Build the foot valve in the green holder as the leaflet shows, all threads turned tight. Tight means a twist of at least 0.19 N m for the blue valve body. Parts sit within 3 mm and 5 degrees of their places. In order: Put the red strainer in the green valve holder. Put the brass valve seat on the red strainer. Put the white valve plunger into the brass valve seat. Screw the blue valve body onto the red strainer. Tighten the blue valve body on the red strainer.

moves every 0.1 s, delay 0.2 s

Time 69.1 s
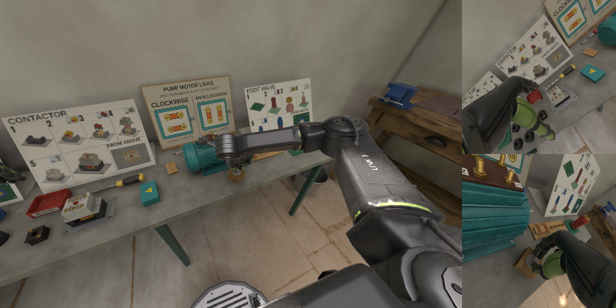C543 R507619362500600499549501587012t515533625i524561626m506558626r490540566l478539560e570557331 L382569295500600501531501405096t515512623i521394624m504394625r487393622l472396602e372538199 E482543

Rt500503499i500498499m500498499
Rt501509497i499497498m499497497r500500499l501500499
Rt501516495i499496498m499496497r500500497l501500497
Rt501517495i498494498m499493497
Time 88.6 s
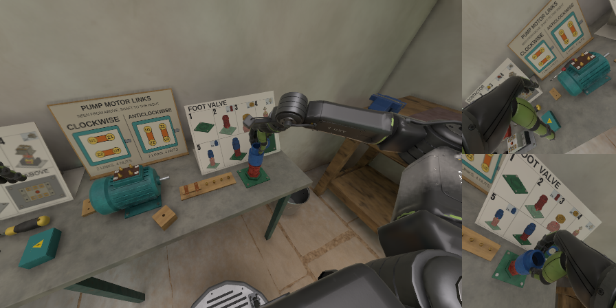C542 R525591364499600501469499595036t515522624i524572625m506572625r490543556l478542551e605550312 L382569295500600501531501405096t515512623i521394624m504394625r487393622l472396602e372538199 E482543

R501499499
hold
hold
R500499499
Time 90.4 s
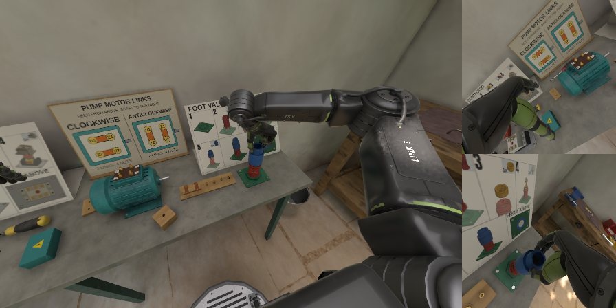C542 R525591364500600501589500546036t514521624i524572625m506573625r490543556l478542551e572533328 L382569295500600501531501405096t515512623i521394624m504394625r487393622l472396602e372538199 E482543

R502500501500554500500
R502500501501553500500e479507505
R502500500500552500500
R502500500500552501500e494511504
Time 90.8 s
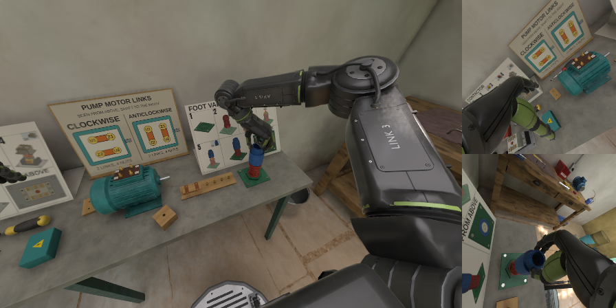C542 R526591364500600501595500467036t514522624i524572625m506573625r490543556l478542551e559528329 L382569295500600501531501405096t515512623i521394624m504394625r487393622l472396602e373538199 E482543

R502500499501553501500
R502500499501553500500
R502501499500550500500t503515497i498492498m500493498
R502501500500541501500t501505499i499497499m500497499
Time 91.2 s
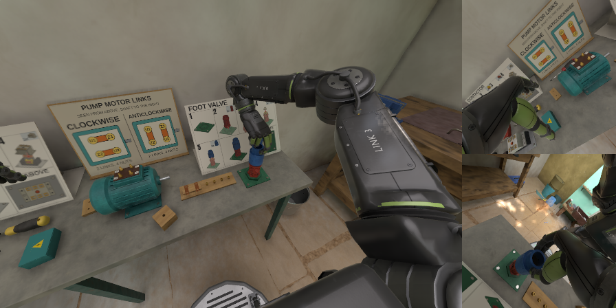C543 R526591364500600501543501410036t514522624i524572625m506573625r490543556l478542551e559533330 L383569295500600501531501405096t515512623i521394624m504394625r487393622l472396602e372538199 E482543

R502500500500529501500t500499500i500501500m500501500e516500497
R502499499500505501500t500497500i500503500m500503500
R501499499500482500500t501495500i500505500m500505500
R500498498500465500500t501493500i500507500m500507500r500498504l500498504
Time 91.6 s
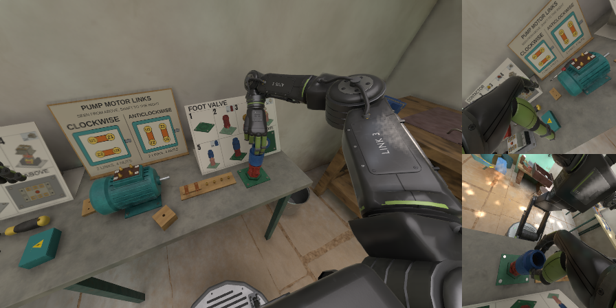C543 R526591364500600500492500400039t514520624i524574625m506574625r490543556l478542551e564534330 L382569295500600501531501405096t515512623i521394624m504394625r487393622l472396602e372538199 E482543

R500497498499453500500t501495500i500504500m500504500r500499503l500499503e481492499
R501497499499449500500t500498500r500498507l501498506
R502498499499448500500r500499504l501499504e493486496
R502499500500447501500r500500504l500500503
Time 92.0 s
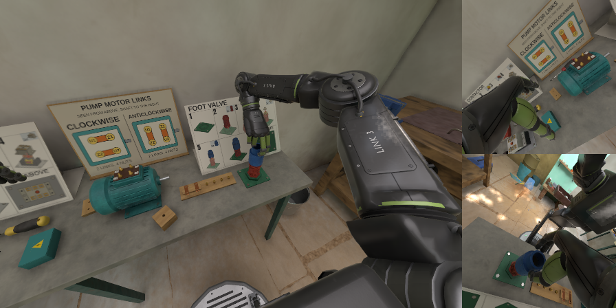C543 R526591363501600500548500412052t515513624i524580625m506580625r490542559l478540554e557531329 L382569295500600501531501405096t515512623i521394624m504394625r487393622l472396602e372538199 E482543

R502499500500448501500m501500500r500500502l500500502
R501499500499449500500r500500502
R500499500499448500500e516486492
R501499500500448500500r500500501l501500501
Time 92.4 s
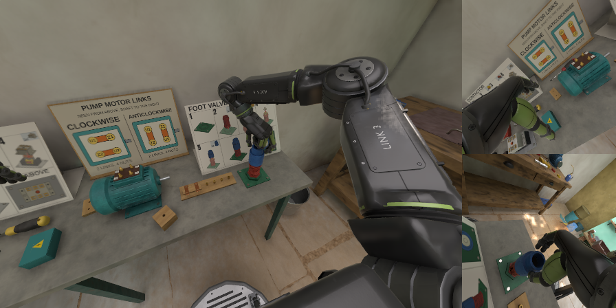C543 R526591364500600500593500463052t515514624i524580625m506580625r490541564l478540558e559527328 L382569295500600501531501405096t515512623i521394624m504394625r487393622l472396602e372538199 E482543

R501499500500449500500r500499501
R501499500499448500500
R501499499499448500500e539497486
R501499499499449501500
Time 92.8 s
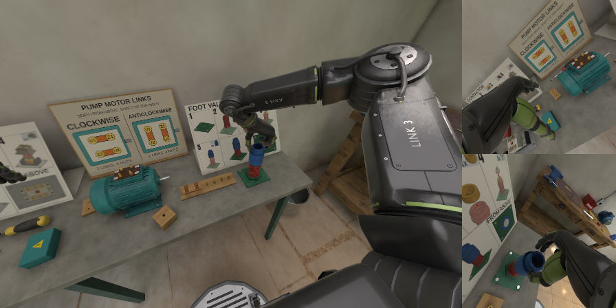C542 R526591364501600500587499550052t515514624i524580625m507580625r490541565l479539559e573521323 L382569295500600501531501405096t515512623i521394624m504394625r487393622l472396602e372538199 E482543

R500499499499449501500
R500500499499448501500e549523482
R501500499500449501500t500505500i500495500m500494500
R502499500500459501500m500490500
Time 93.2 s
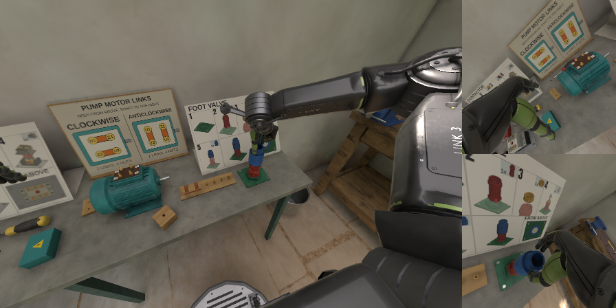C542 R525591364501600499525500597052t515514624i524580625m507580625r490540566l479539559e592526316 L382569295500600501531501405096t515512623i521394624m504394625r487393622l472396602e372538199 E482543

R501499500500473501500t500505500i500495500m500495500
R501499500500496500500t500504500i500495500m500496500
R501500500500518500500t500499500i499500500m499500500
R500500500500536500500t501515497i499493499m499492498r500500499l500500499
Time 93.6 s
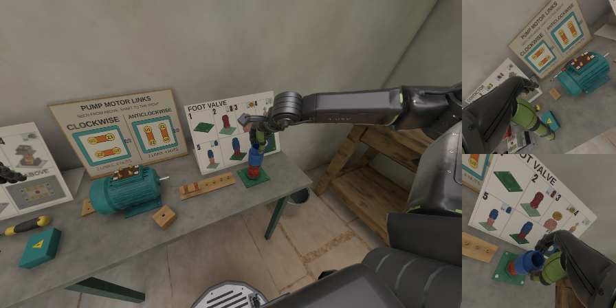C542 R525591364501600500474500596041t515518624i524574625m507573625r490540566l479539559e601531311 L382569295500600501531501405096t515512623i521394624m504394625r487393622l472396602e372538199 E482543

R501499500500547500500t504532491i498486497m499485495r500500497l500500497e462483520
R501499500501552500500t505542484i498480494m499479492
R501499500501553499500t505537487i498482495m500481493r500500497l501501497
R501498500501553499500t505535488i498481495m500480493r500500497e453492518
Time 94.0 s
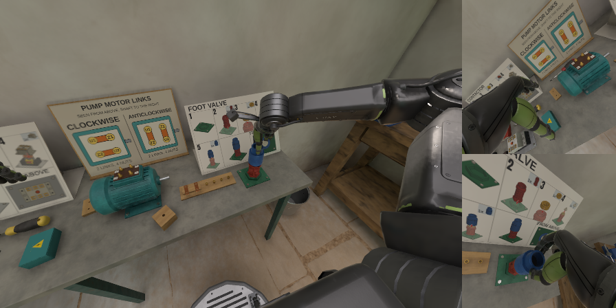C542 R526591364500600499530501595036t514521624i524572625m506572625r490540564l479539558e587526319 L382569295500600501531501405096t515512623i521394624m504394625r487393622l472396602e372538199 E482543

R502498499501554499500t504531490i498483496m500482494l501501498
R502499499501553499500t504525493i498487497m500486495r500500497l500500498
R502499499500553499500t503520496i498490498m500489497l500500498e465504510
R502499499500553500500t503514497i499493498m500491497r500501497l500500498e466499506
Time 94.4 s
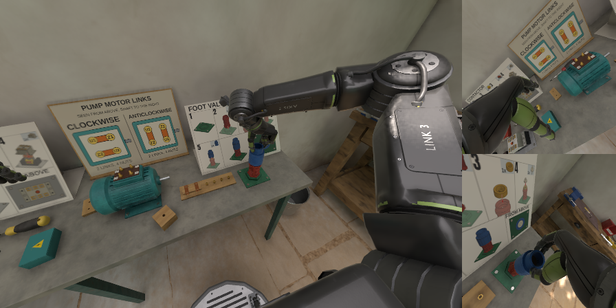C542 R526591364500600500584500554035t514521624i524571625m506571625r490540561l479540555e573524324 L382569295500600501531501405096t515512623i521394624m504394625r487393622l472396602e372538199 E482543

R502499499501552500500t502511498i499495499m500493498l500501498
R501499499501553499500t502509498i499496499m500494498r500501498l500501498
R501499498500553499500t502511498i499495499r500501499
R501499498500552500500t503517497i499493498m500491497r500501499l500501499e493512505
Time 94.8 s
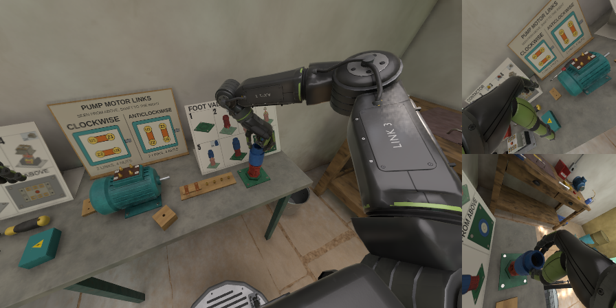C543 R526591364500600501595500467037t514520624i524572625m506571625r490541557l478541552e558527328 L383569295500600501531501405096t515512623i521394624m504394625r487393622l472396602e372538199 E482543

R502499499501551500500t503522495i499490498m500489496r500502499
R502499499501551500500t503524495i498489498m500488496
R501499499501550500500t502518496i499492498m500491497
R501499499501542500500t501506499i499497499m500497499r500499500
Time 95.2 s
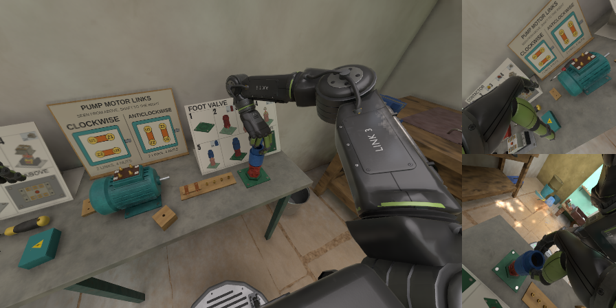C543 R526591363501600500543500410036t514520624i524571625m506571625r490543556l478542551e559532330 L382569295500600501531501405096t515512623i521394624m504394625r487393622l472396602e372538198 E482543

R502499499500530500500t500498500i500501500m500501500
R501499499500515500500t500497500i500503500m500503500
R501499499t501495500i500505500m500505500
Rt501494500i500507500m500509500r500499502l500500503
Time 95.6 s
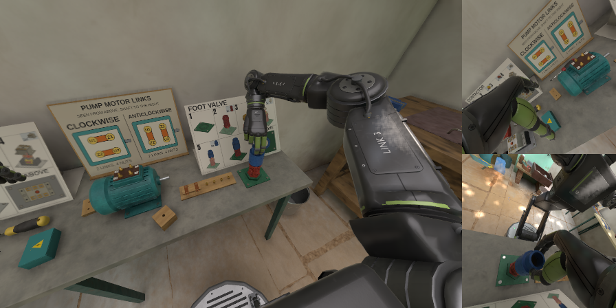C543 R526591363501600500489500401040t514518624i524572625m506572625r490542556l478542551e565534329 L382569295500600501531501405096t515512623i521394624m504394625r487393622l472396602e372538199 E482543

R501499499500500501500t501497500m500506500r500499506l501498505
Rr500499505l501497505
R501499499500498500500l501498504
R501499500500489500500r500500502l500500503e490498501
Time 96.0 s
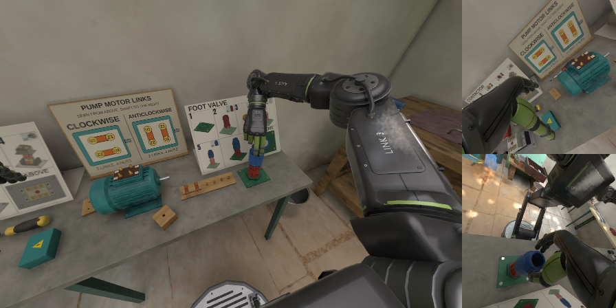C543 R525591363501600500487500401052t515513624i524579625m506580625r490541559l478541554e566534329 L382569295500600501531501405096t515512623i521394624m504394625r487393622l472396602e372538199 E482543

R501499500500477500500l500500502
R501499499500464500500r500500502l500500502
R501499499500453501500r500500502
R502499500500449500500e486489498
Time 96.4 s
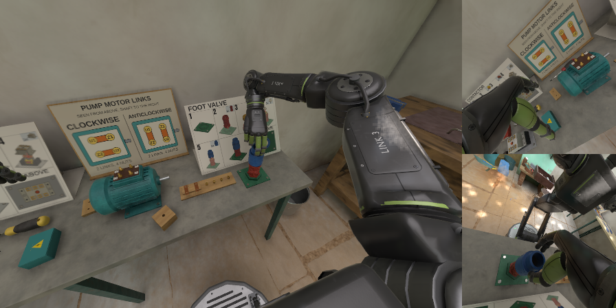C543 R526591363501600500505500400052t515513624i524580625m506580625r490541563l479540558e562533330 L382569295500600501531501405096t515512623i521394624m504394625r487393622l472396602e372538199 E482543

R502499500500448500500r500500502
R501499499499448500500
R501499500499448500500
R502499500499448500500
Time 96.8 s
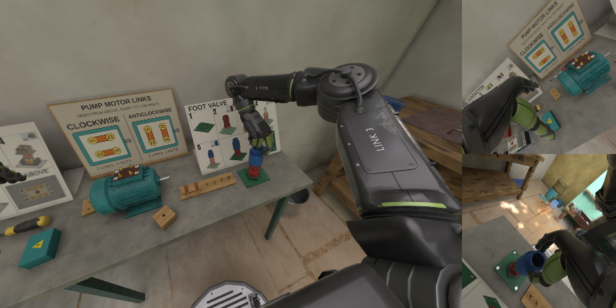C543 R526591363500600500578500438052t515513624i524580625m506580625r490541565l479539559e558528329 L382569295500600501531501405096t515512623i521394624m504394625r487393622l472396602e372538199 E482543

R501499500499448500500e518486492
R501499500500448501500
R501499500500448501500
R501499500499448500500e533493488
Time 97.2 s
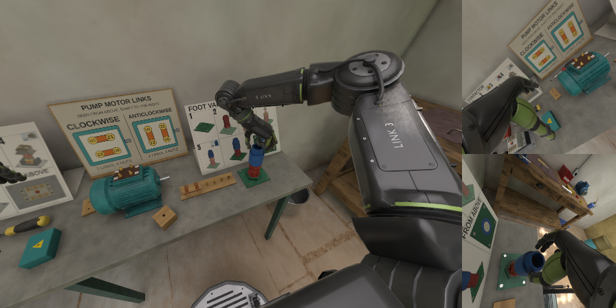C543 R526591364500600500599500512052t515513624i524580625m506580625r490541566l479539559e566523325 L382569295500600501531501405096t515512623i521394624m504394625r487393622l472396602e372538199 E482543

R501499499499449500500
R500499499500448500500
R500500499500448501500
R501500499499449501500e550522481
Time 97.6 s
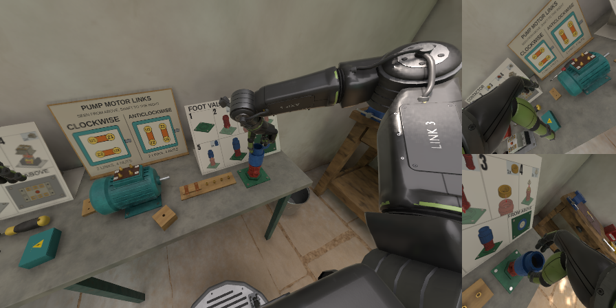C542 R526591364501600500568500573052t515513624i524580625m506580625r490541566l479539559e577521321 L382569295500600501531501405096t515512623i521394624m504394625r487393622l472396602e372538199 E482543

R501500499499451500500t500505500i500495500m500495500
R502500500500459500500
R501499500500473501500t500505500i500495500m500495500
R501499500500496501500t500504500i500495500m500495500
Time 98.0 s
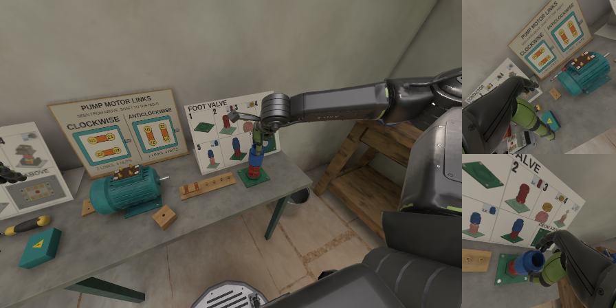C542 R525591364501600500489500599047t515516624i524577625m506578625r490541566l479539559e600530312 L382569295500600501531501405096t515512623i521394624m504394625r487393622l472396602e372538199 E482543

R501499500500518501500i500495500m500495500
R501500500500536500500t500499500i499500500m501500500
R501500500500548500500t502516497i499493499m500494498r500500499l500500499e461482521
R501499500501552500500t504532491i498486496m500487495r500500497l500500497
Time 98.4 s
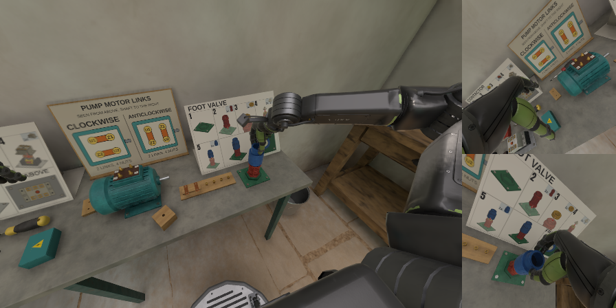C542 R525591364500600500493500600039t514518624i524572625m506572626r490541566l479539559e597529314 L382568295500600501531501405096t515512623i521394624m504394625r487393622l472396602e372538199 E482543

R501499500501552499500t505540486i498481495m499481493l501500497
R501499500500553499500t505535488i498483495m499483493r499500497
R502499499500553499500t505533489i498482495m499482493r499500497l501501498e456497515
R502499499501553499500t504529492i498484496m500484495l500500498
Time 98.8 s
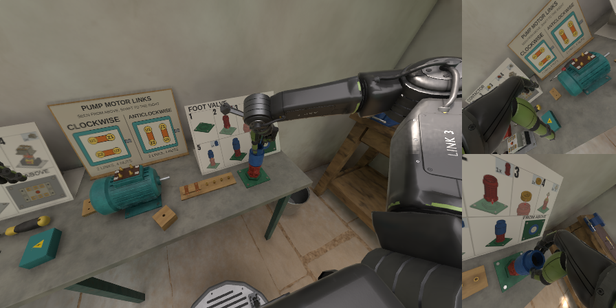C542 R526591364500600500564500577035t514521624i524571625m506572625r491540563l479539557e578525323 L382569295500600501531501405096t515512623i521394624m504394625r487393622l472396602e372538199 E482543

R502499499501553499500t504524493i498487497m500487496r500500497l500500498e465504510
R502499498500553500500t504520495i498489497m500490497l500500498e467501507
R502499499500553500500t504516497i498491498m500492498r500501497l500501498
R501499499501552499500t503513498i498493499m501493498l500501498
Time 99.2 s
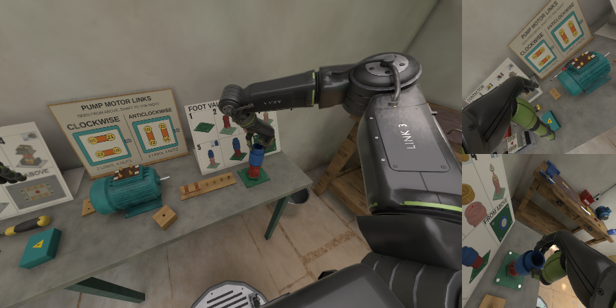C543 R526591364500600500600500507036t514521624i524571625m506572625r490540560l479540554e563525327 L382569295500600501531501405096t515512623i521394624m504394625r487393622l472396602e372538199 E482543

R501499499501552499500t503513498r500501498l500501498
R501499499500552500500i499493499m500493498r500501498e493511504
R502499498500552500500t503516497m500492498l500501499
R502499498501552500500t502517497i499492498r500502499
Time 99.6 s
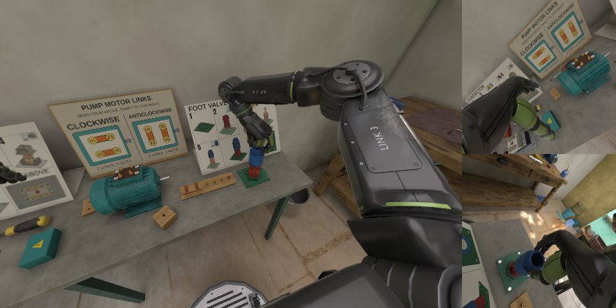C543 R526591364501600500574500433037t515520624i524571626m506572625r490541557l478541551e557530329 L383569295500600501531501405096t515512623i521394624m504394625r487393622l472396602e372538199 E482543

R501500499501550500500t502513498i499494499m500494499r500501500
R501500499501541500500t501504499i500498499m500498499
R502499499500528500500t500499500i500501500m500501500r500499500l500499500
R502499499500505501500t500497500i500503500m500503500r500499500
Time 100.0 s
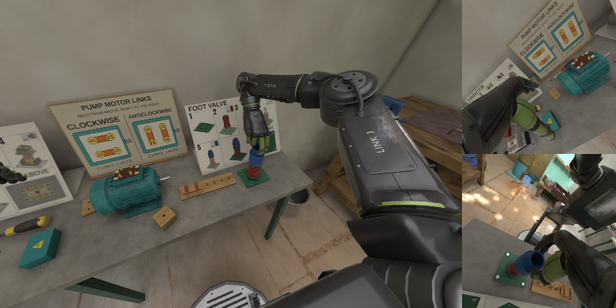C543 R525591363501600500508500400037t515520624i524572626m506572626r490543556l478542551e563534330 L382569295500600501531501405096t515512623i521394624m504394625r487393622l472396602e372538199 E482543

R501499500500483501500t501495500i500505500m500505500
R500499499500464500500t501494500i500508500m500507500r500499504l500500501e480495501
R501500499500453500500t500497500i500506500m500505500l501499505
R501499500500448500500i500503500r500499507l501499504
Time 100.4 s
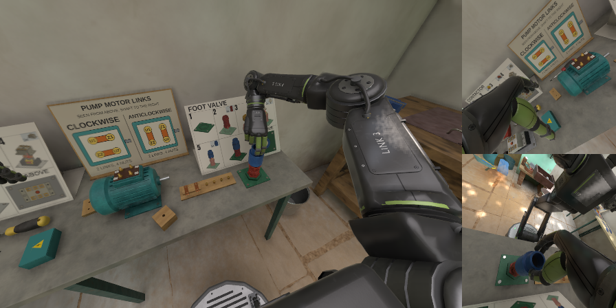C543 R525591363500600500512500401046t515515624i524576626m506576626r490542556l478541551e560533330 L382569295500600501531501405096t515512623i521394624m504394625r487393622l472396602e372538199 E482543

R501498500499448500500l501498504
R502498500499448500500r500500504l501498503e499486495
R502499500500448500500r500500502l501499503
R502499500500449500500r500500502
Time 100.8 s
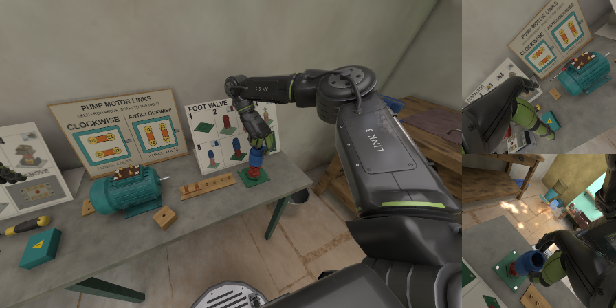C543 R526591363500600500572500430052t515513624i524580626m506580626r490540563l478540555e557530329 L382569295500600501531501405096t515512623i521394624m504394625r487393622l472396602e372538199 E482543

R501499500499448501500
R501499500499448501500l500500501e523487491
R501499500500449500500
R501499499500449500500l500501501
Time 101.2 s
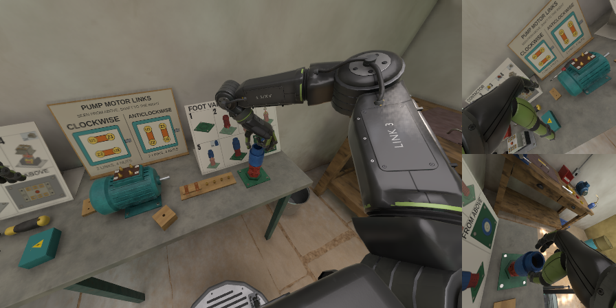C543 R526591364500600500599500513052t515513624i524580626m506580626r490540566l479538558e566522325 L382569295500600501531501405096t515512623i521394624m504394625r487393622l472396602e372538199 E482543

R501500499499448500500
R501500499499448500500
R501499500499449501500e544508482
R500499499499448501500e547518481
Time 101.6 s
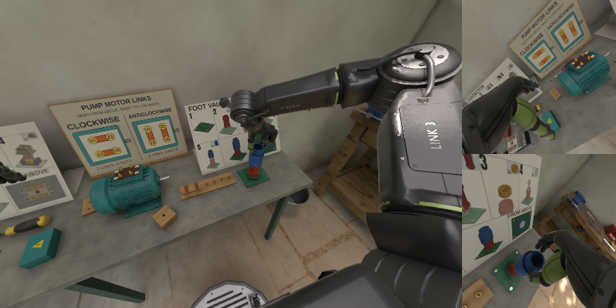C542 R526591364501600500560500580052t515513624i524580626m506580626r490540566l479539559e583522320 L382569295500600501531501405096t515512623i521394624m504394625r487393622l472396602e372538199 E482543

R500499499500449501500t500505500i500495500m500495500
R502500500500459501500
R502500500500471501500t500505500i500495500m500495500
R501499500500485501500t500504500i500494500m500494500
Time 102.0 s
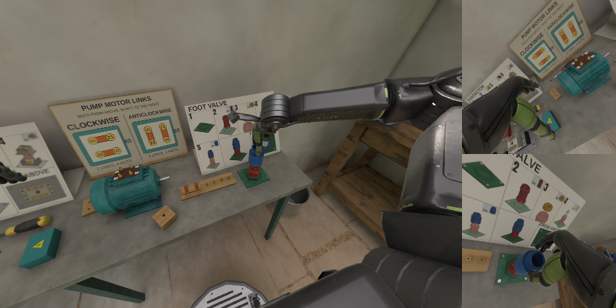C542 R525591364501600500496500600050t515514624i524579626m506579626r490540566l479539560e597529314 L382569295500600501531501405096t515512623i521394624m504394625r487393622l472396602e372538199 E482543

Rt500504500
Rt500499500i500499500m500499500
Rt501516497i499493499m500494498r500500499l500500499
R501499499500502500500t502531491i498486496m499487495r500500497l500500497
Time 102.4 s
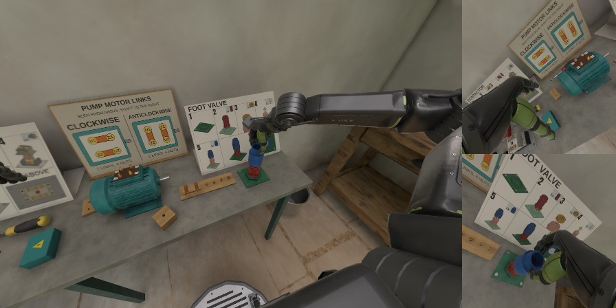C542 R525591364500600500469500595039t515518625i524573626m506572626r490540566l479539560e603532310 L382569295500600501531501405096t515512623i521394624m504394625r487393622l472396602e372538199 E482543

R501499499500511500500t503535489i498483495m499484494
R500499500500523500500t503529491i498485496m500486495r500500497l501500497
R500499500500537500500t504528492i498484496r500500497l501501498
R501499500500547499500t504524494i498487497m500487496l501501498
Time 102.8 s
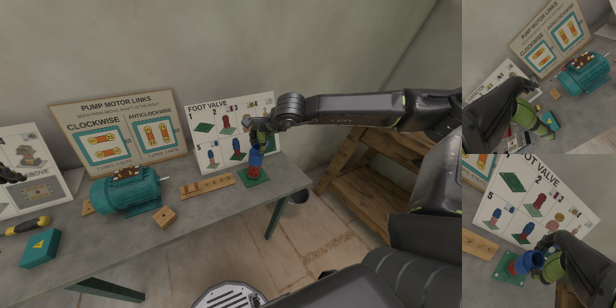C542 R525591364500600500476500597036t514521624i524572625m506571625r490540563l479539557e602532311 L382569295500600501531501405096t515512623i521394624m504394625r487393622l472396602e372538199 E482543

R501499500501551499500t503521495i498488498m499489497r500500497l500500498e455484521
R501499500501552499500t503517496i498490498m499491497l500500498
R501499499501553499500t503514497i498492498m500493498r500501497l500500498
R502499499500553499500t503512498i499493498m500494498l500501498
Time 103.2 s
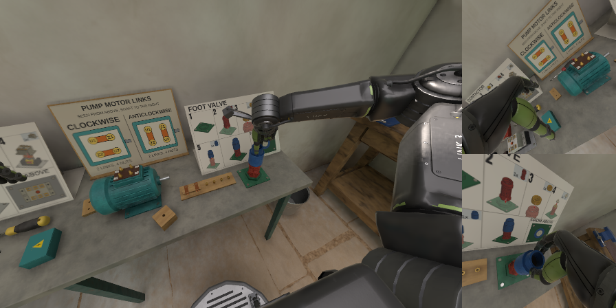C542 R526591364500600500548500588036t514521624i524572626m506571625r491540560l479540554e582525321 L382569295500600501531501405096t515512623i521394624m504394625r487393622l472396602e372538199 E482543

R502499499500553499500t502512498e461502513
R501499499500553500500t502516497i499492498m500493498r499501499l500501499e464502510
R501499499501552499500t503519496i499491498m500492497r499501499l500501499e467500506
R502499499501552499500t503521495i499490498m500491497
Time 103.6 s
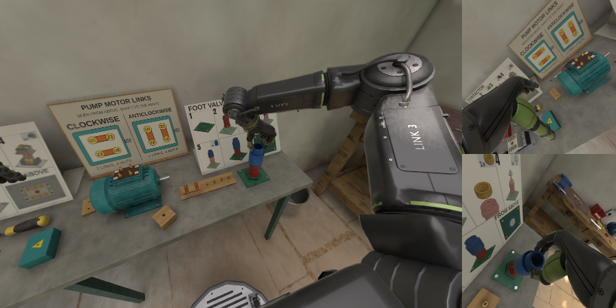C543 R526591364500600500597500526037t515520624i524572625m506571625r491541557l479541552e566525326 L382569295500600501531501405096t515512623i521394624m504394625r487393622l472396602e372538199 E482543

R502499498501552500500r500501499
R502499499501553500500e488512506
R502499499500552500500t503520496r500501499
R501499499500552500500
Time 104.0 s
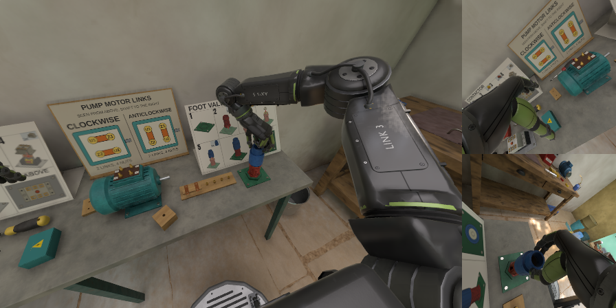C543 R526591363500600500586500449036t514520624i525572625m506571625r490542556l478542551e558529329 L383569295500600501531501405096t515512623i521394624m504394625r487393622l472396602e372538199 E482543

R501499499501551500500
R501499498501550500500t503514497i498492498m500493498
R502499498500542500500t501505499i499497499m500498499e517501498
R502499499500528500500t500499500i500501500m500501500
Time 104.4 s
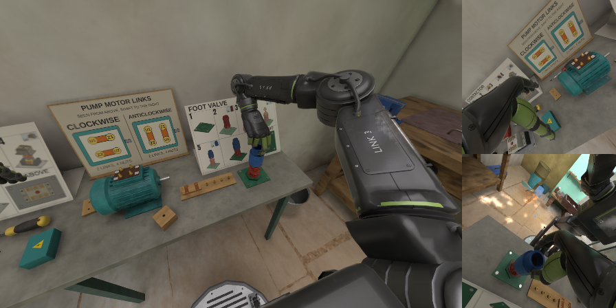C543 R526592363500600500534500406036t514520624i525572625m506571625r490543556l478542551e559533330 L382569295500600501531501405096t515512623i521394624m504394625r487393622l472396602e372538198 E482543

R501499500501504500500t500497500i501503500m500503500
R501499499500482501500t500496500i500505500m500505500
R501499499500464501500t501494500i500507500m500508500r500498504l500498504
R501499500500453500500t501497500i499505500m500506500r500499504l500499503
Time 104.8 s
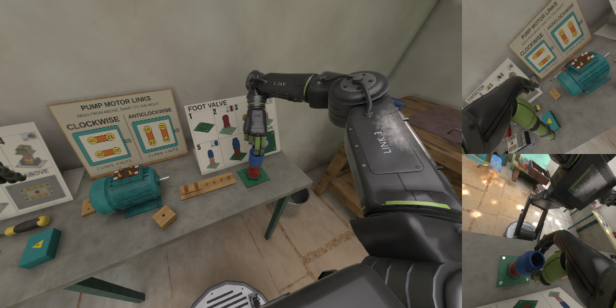C543 R525591363501600500499500400042t514517624i525574625m506574625r490543556l478542551e562533330 L382568295500600501531501405096t515512623i521394624m504394625r487393622l472396602e372538199 E482543

R501499500500448500500m500503500r500498507l501498505
R501499500499447500500l500500503
R502499500499448500500r500500504l500500503e498485495
R502499500500448500500r500500502l500500502
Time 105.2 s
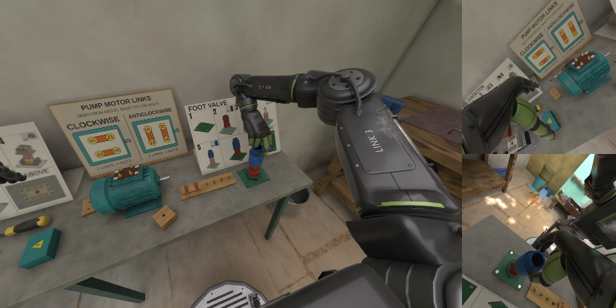C543 R526591363500600500564500423052t515514624i524580625m506580625r490541562l479540556e558531329 L382569295500600501531501405096t515512623i521394624m504394625r487393622l472396602e372538199 E482543

R501499500500448500500r500500502
R501499500499448500500l500500501
R501499500499449500500r500500501l500500501
R501499499499449500500
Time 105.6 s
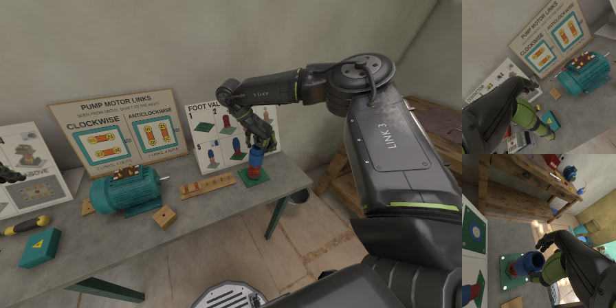C543 R526591364500600500599500483052t515514624i524580625m506580625r490540565l478540558e560525327 L382568295500600501531501405096t515512623i521394624m504394625r487393622l472396602e372538199 E482543

R501499499499449501500e534492488
R501499500500448501500
R500499500500448501500l501499501
R501500499499449500500
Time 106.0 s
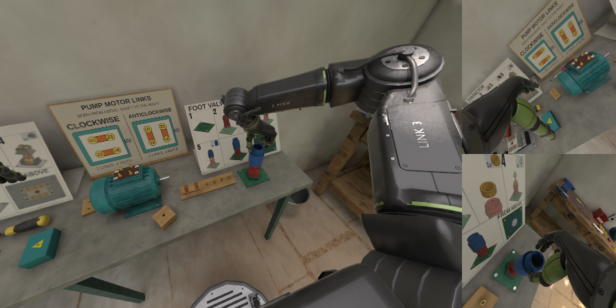C543 R526591364500600500575500566052t515514624i524580625m506580625r490540566l478540559e578521321 L382569295500600501531501405096t515512623i521394624m504394625r487393622l472396602e372538199 E482543

R501500499499448500500
R501500499499450501500t500505500i500495500m500495500e546526480
R501499499500460501500
R501499500500473501500t500505500i500495500m500495500
